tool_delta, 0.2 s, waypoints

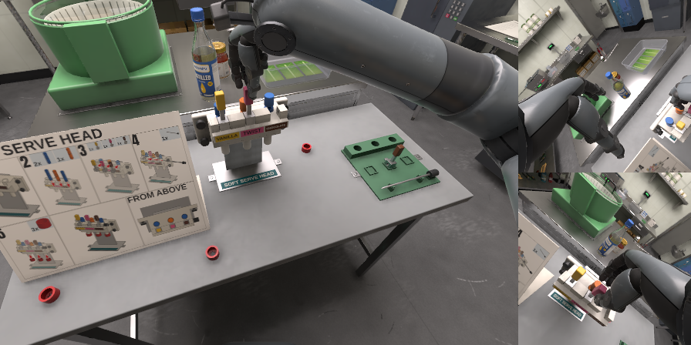R -22 241 424, -1 100 1, -42 -1 91, 27, tips 17 25 124, 25 68 125, 6 68 124, -13 40 66. L -194 68 449, 0 100 0, 0 0 -100, 96, tips 17 13 122, 29 -106 123, 6 -107 125, -18 -107 121. Base. Head 0 50. Camera 552, 0 76 65, 100 0 0

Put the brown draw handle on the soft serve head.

R456495487501500501499t500500500i500500499m500500500r500500500 L500500500500500500500 B500500500 E499500
